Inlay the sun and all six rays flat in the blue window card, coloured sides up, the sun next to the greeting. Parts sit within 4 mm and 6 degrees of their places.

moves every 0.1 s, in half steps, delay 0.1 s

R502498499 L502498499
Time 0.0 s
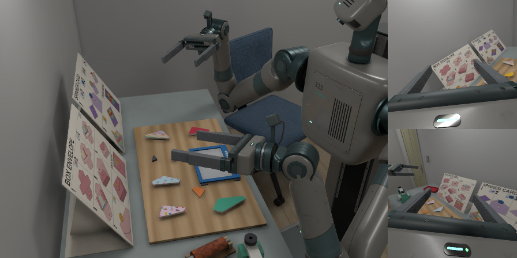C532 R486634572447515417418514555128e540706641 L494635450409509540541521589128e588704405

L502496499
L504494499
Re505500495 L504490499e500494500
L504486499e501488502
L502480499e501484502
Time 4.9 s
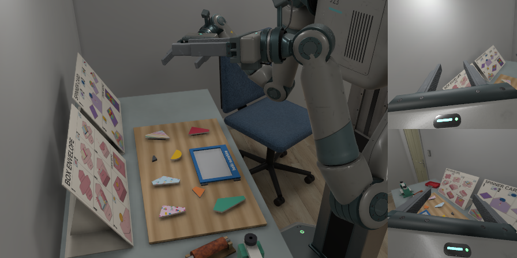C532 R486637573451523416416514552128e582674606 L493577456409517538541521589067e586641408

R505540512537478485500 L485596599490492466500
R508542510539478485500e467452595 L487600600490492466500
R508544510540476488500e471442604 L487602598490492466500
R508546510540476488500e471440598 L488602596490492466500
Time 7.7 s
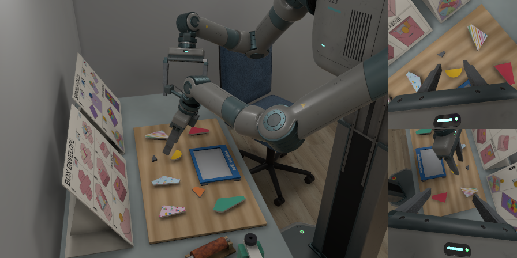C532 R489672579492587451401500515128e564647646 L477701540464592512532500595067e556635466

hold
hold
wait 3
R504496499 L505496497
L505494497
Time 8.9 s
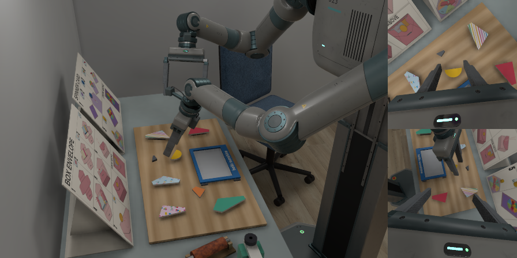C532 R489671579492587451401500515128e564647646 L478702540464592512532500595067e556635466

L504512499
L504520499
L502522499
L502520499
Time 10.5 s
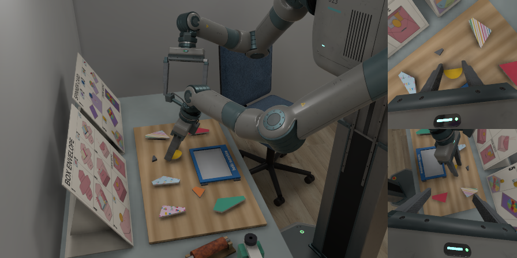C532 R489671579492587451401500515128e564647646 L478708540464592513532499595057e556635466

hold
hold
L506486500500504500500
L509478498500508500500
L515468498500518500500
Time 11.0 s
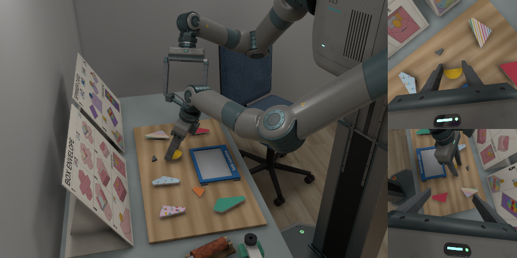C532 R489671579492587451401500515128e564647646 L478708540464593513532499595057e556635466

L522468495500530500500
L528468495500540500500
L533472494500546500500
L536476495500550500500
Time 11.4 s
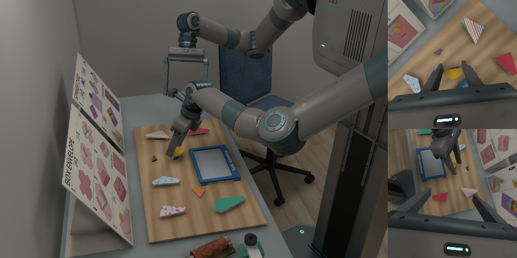C532 R489671579492587451401500515128e564647646 L480703539466593517545500589057e555633460

L537482493500552500500
L537484493500552500500
L537488493500552500500
L539488493502552500500
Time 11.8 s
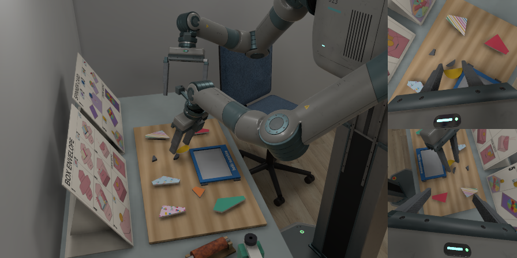C532 R489671579492587451401500515128e564647646 L486700539472593526568500573057e554631452

L539490492500552500500
L539490493500552500500
L537492491500550500500
L539494493500550498500
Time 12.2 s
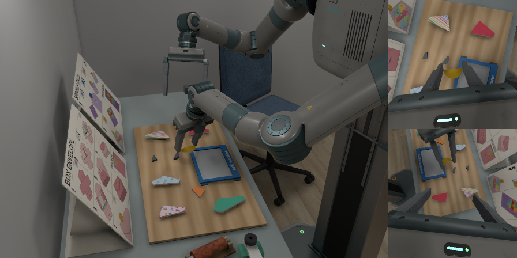C532 R489671579492587451401500515128e564647646 L492698538480592533586500551057e554628446

L539494492500552498500
L539494492500552500500
L540494490500552500500
L539496492500552500500
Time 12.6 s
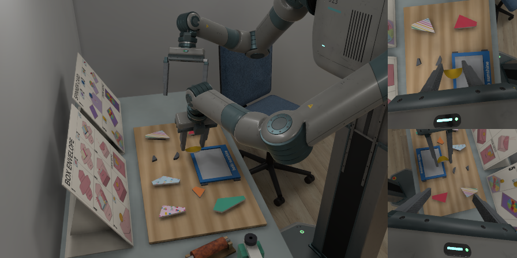C532 R489671579492587451401500515128e564647646 L497698537491592537597500524057e553625443

L539496492500552500500
L539498492500552500500
L540498490500552500500
L540498488500552500500
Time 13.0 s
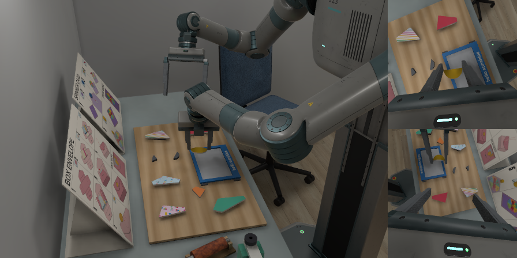C532 R489671579492587451401500515128e564647646 L503697535501593538600500495057e552624442

L540498490500552500500
L540500490500550498500
L538500489500550498500
L538500487500552500500
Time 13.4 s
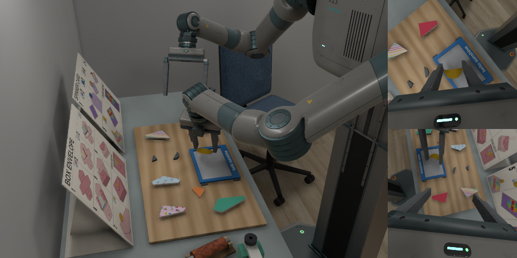C532 R489671579492587451401500515128e564647646 L509698534512593536594500467057e552622442

L536502487500552500500
L539502485500552500500
L538504487500552500500
L538504487500552500500
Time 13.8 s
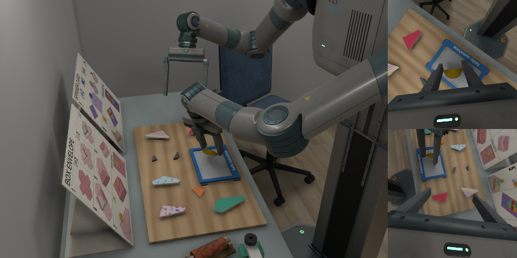C532 R489671579492587451401500515128e564647646 L515698532522592531581500441057e550621444

L538504487500552500500
L536506487500550500500
L537508485500550500500
L537510485500552500500
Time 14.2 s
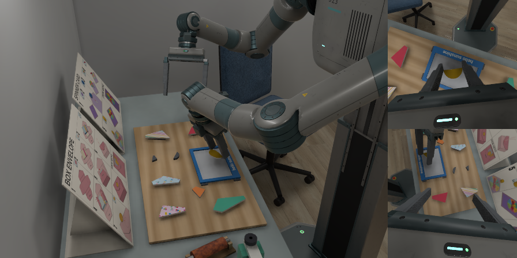C532 R489671579492587451401500515128e564647646 L521699530530592523561500420057e549620446

L536510487500552500500
L535514486500548500500
L530516487500542500500
L525518490500534500500
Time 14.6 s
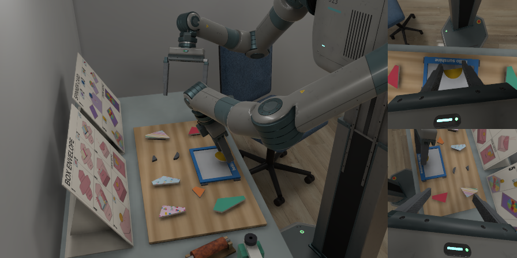C532 R489671579492587451401500515128e564647646 L526701528536592514536501407057e548619449

L518518492498524500500
L511512497
hold
hold
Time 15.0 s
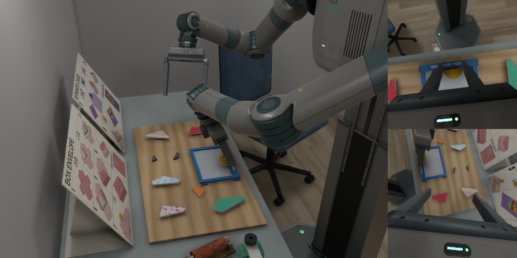C532 R489671579492587451401500515128e564647646 L529704526538592508520500402057e548620451

hold
hold
L502504499
L502508499501500502500
L502510499
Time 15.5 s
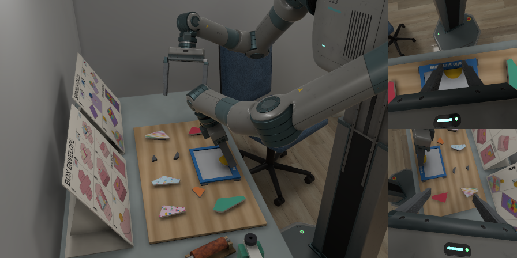C532 R489671579492587451401500515128e564647646 L529705526538592508520500402057e548620452

L502508499
L502506499
hold
hold
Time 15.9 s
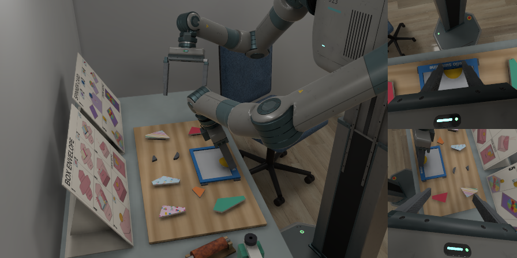C532 R489671579492587451401500515128e564647646 L529707526537593508520501402057e549621452

L502500500500500500504
hold
hold
hold
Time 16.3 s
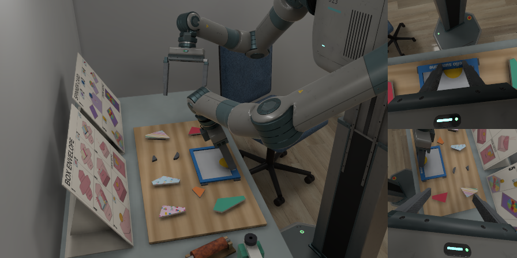C532 R489671579492587451401500515128e564647646 L529707526537593508520501402061e549621452

hold
hold
R503500486500500500460 L503486495500498500500
R501502471502500500460 L503474488500496500500
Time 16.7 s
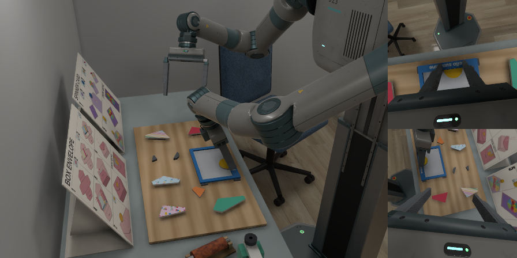C532 R489671579492587451401500515128e564647646 L529707526537593508520501402061e549621452

R498506442504500501460 L504454468500486498500
R497510415504500499500 L508440446500474498500
R496514385506500500500 L510434422501462496500
R495516369506500500500e423532431 L510434405503456495500
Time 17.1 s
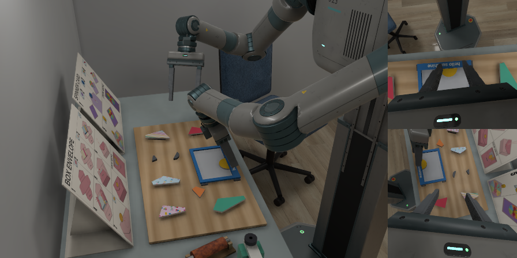C532 R489673570493588453401500515081e560648644 L530700521537592511529500404061e549619445

R495518358508500500500e416534418 L512440398503452495500
R494520356508500500500e408518423 L512444396503450495500
R493520358508500500500e408514416 L512450396503450495500
R493522360506500500500e416520402 L512454396504450493500
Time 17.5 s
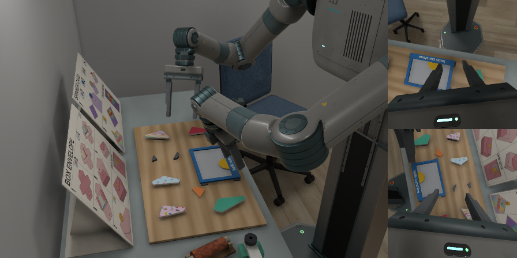C532 R488676547493590457401500515081e547653632 L531690505534591523553501415061e555615423

R495524358506500500500e424528385 L510456395504450493500
R494526356506500500500e422516387 L511458393503450495500
R494526356508498500500e427512384 L509460393503450495500
R493528358508498500500e434510378 L511462393503450495500
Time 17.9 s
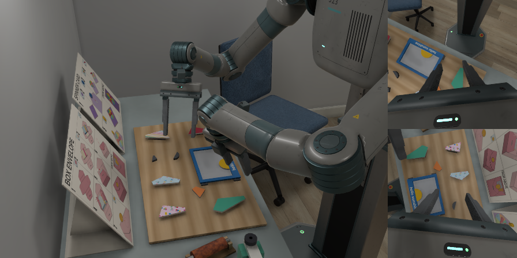C532 R486681524494592461401500515081e534656616 L533684488529590533575501434061e566612404

R495530358508500500500e435500382 L510462395505450495500
R495532358506500500500e445498378 L511464393505450497500
R495536360506500500500e456500373 L509464393505450497500
R494540362506500500500e471506364 L511468393505450497500
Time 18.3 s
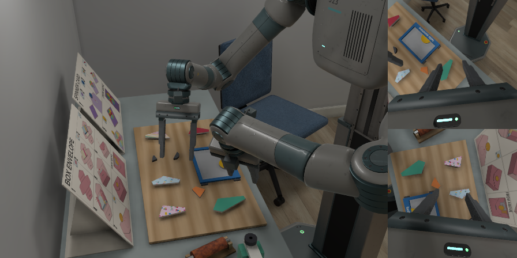C532 R485686501495594466401500515081e524657597 L534678471520588543590500457061e581608388

R494544364506500500500e482504363 L509470399505452497500
R493550366506500500500e489500365 L509474409504458499500
R495558381506500500500e496498379 L505478431504468499500e570492462
R497562400506500500500e502498397 L506484452502478499500
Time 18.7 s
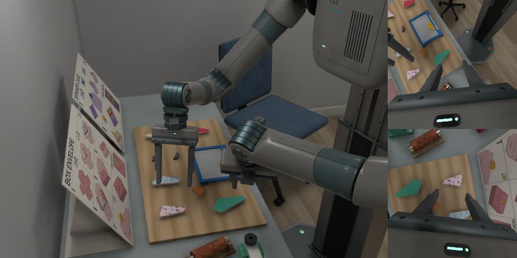C532 R484694479496595470401500515081e520658575 L535673455509587549598500482061e598605376

R497556431
R498546460 L501494490500494500500
R500528485
R500514498
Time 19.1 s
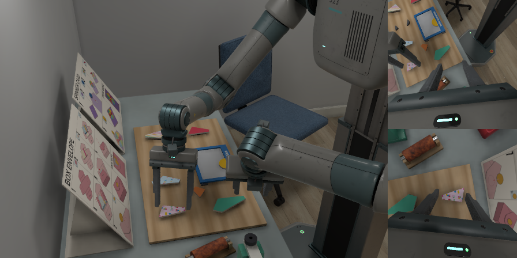C532 R483703467496596472401500515081e520657562 L536672450506586550599500489061e604604373

hold
hold
hold
hold
hold
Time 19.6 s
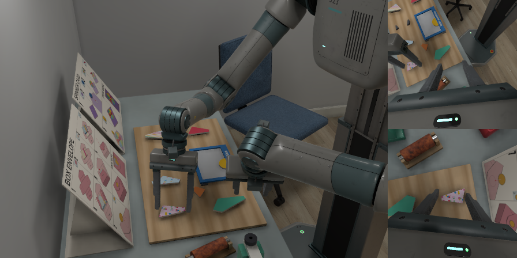C532 R483704467496596472401500515081e521658562 L535672450505586550599500490061e605604373

R499498504 L500500506
hold
hold
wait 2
R501506504
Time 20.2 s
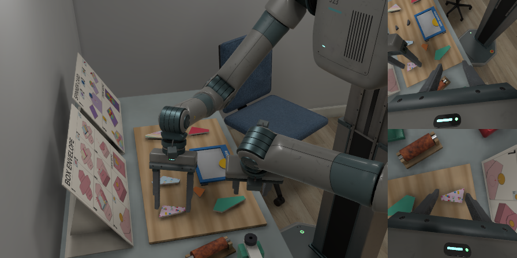C532 R483704467496596472401500515081e521658562 L535672450505586550599500490061e604604373

R500514506
R500518506
R501516504
R501510502
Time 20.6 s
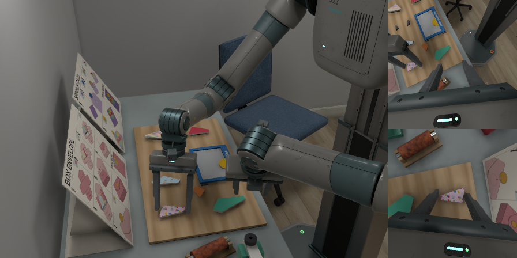C532 R483707468496596472401500515081e521658562 L535672450505586550599500490061e604604373

R502506500
hold
hold
hold
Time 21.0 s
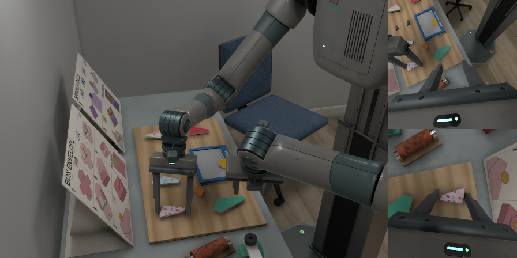C532 R483708468496596472401500515081e522658563 L535672450505586550599500490061e604604373

R501498502500500500489
hold
hold
hold
hold
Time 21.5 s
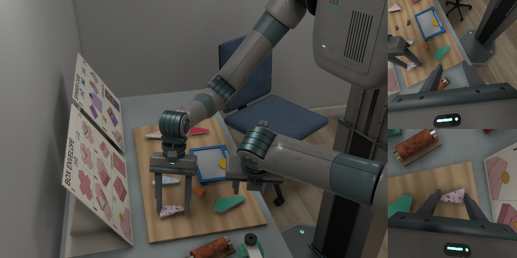C532 R483708468496596472401500515070e522658563 L535672450505586550599500490061e604604373

hold
R503488505500502500500
R507476512500504500500
R515464531500514502500
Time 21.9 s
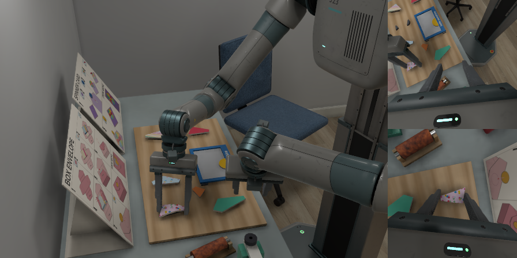C532 R483707468496596472401500515070e522658563 L535672450505586550599500490061e604604373

R525458554500526500500e499504551
R538460576500536500500e501504575
R545466590500544500500e497498592
R549474599500546500500e496492602
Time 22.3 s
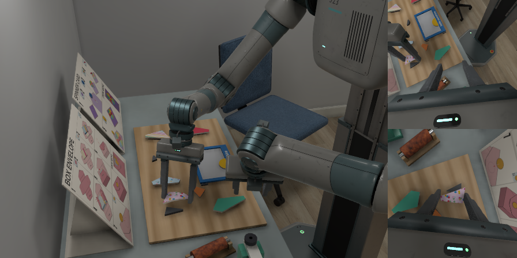C532 R487701476491596473404499529070e522659570 L535672450505586550599500490061e604604373

R550482602500548500500e503492602
R550486602500548498500e503488600
R552492602500550498500e511490594
R552494602500550498500e509484593
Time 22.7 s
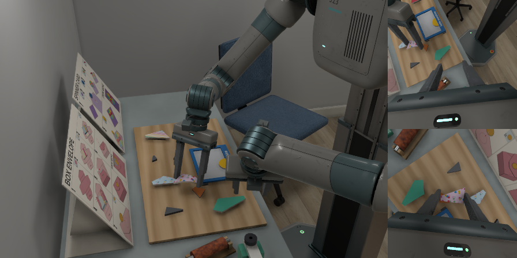C532 R495698492484596476416499554070e522658586 L535672450505586550599500490061e604604373

R552496602500550498500e516486591
R552500604500548498500e512480590
R552502604500548498500e521484586
R552504604500548500500e535490581
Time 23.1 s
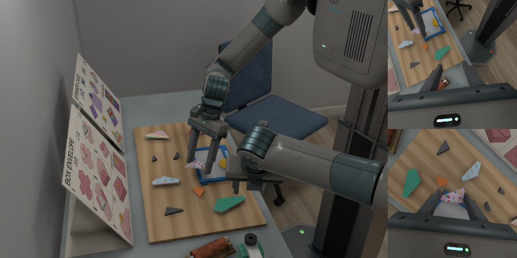C532 R503698509479596481434500575070e525656602 L535672450505586550599500490061e604604373

R554506603500550500500
R552510604500550500500
R552514602500548500500
R549520597500546500500
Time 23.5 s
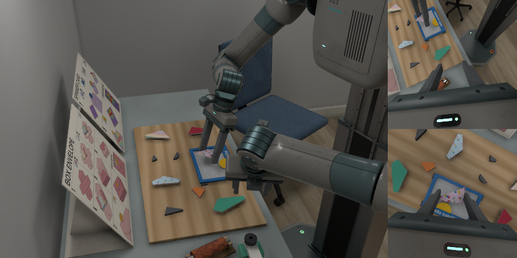C532 R511699526474596487457501590070e532655615 L535672450505586550599500490061e604604373

R544524586500540500500
R533526564500530500500
R522524543500520500500
R513518522
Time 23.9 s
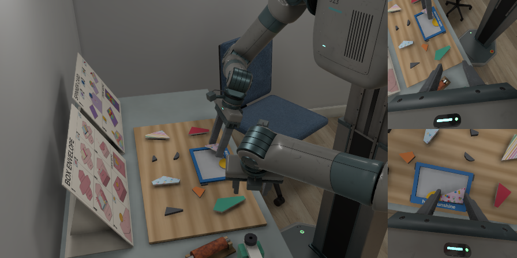C532 R517703539472596492477502597070e542654627 L535672450505586550599500490061e604604373

hold
R503502503
hold
hold
hold
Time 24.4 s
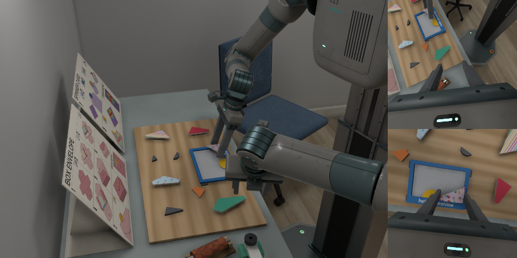C532 R518705541472596493480502598070e545654629 L535672450505586550599500490061e604604373

hold
R502500499
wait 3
R502500500
R502504499500502500500e491500496
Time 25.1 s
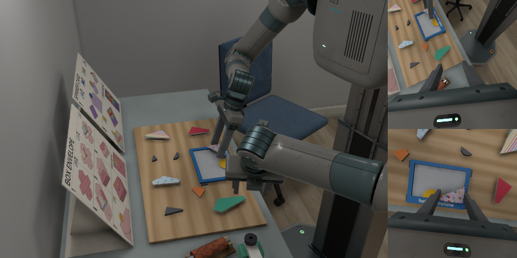C532 R518705540472596493480501598070e545654629 L535672450505586550599500490061e604604373

R504506499e486496497
R502508500e486494498
Re490494499
R502504500
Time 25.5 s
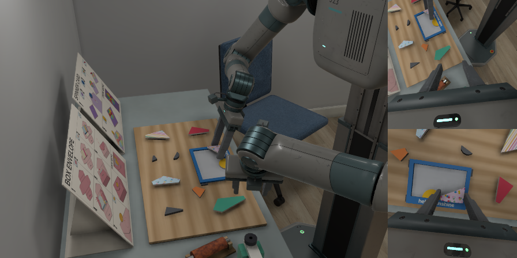C532 R518706540472596493481501598070e544654628 L535672450505586550599500490061e604605373

hold
R502500500500500500505
hold
hold
hold
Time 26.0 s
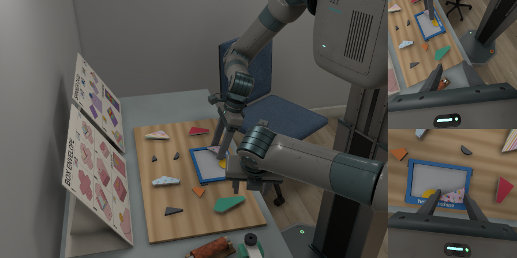C532 R518707540472596493481501598070e543654629 L535672450505586550599500490061e604604373

hold
hold
hold
hold
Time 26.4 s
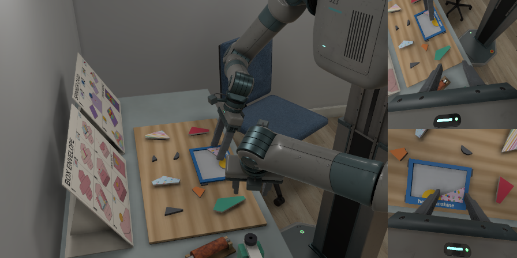C532 R518707540472596493481501598075e543654629 L535672450505586550599500490061e604604373

R503488497500496500500
R502478492500492500500
R502468478500484502500
R499466465500474502540
R496468450499464504540
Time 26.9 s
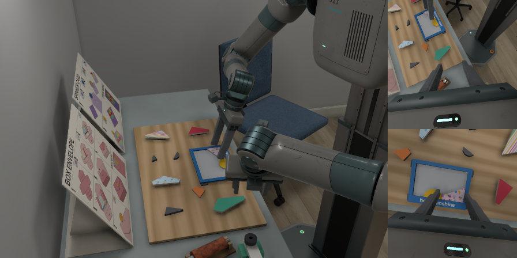C532 R519704539472596492477501597075e542653628 L535672450505586550599500490061e604604373

R497472441499456504540
R503476439499452504515
R507480440499452504500
R513484443497450503500
